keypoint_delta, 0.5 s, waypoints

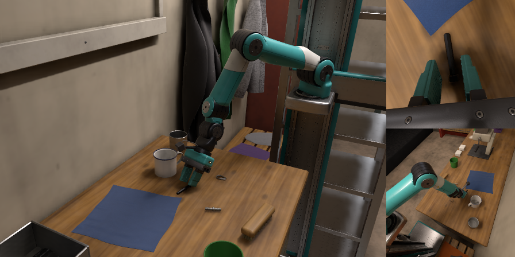R -3 639 971, -40 81 -43, -74 0 68, 30. Camera 671, 1 42 91, 100 -2 0

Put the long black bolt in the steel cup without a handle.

R501510500
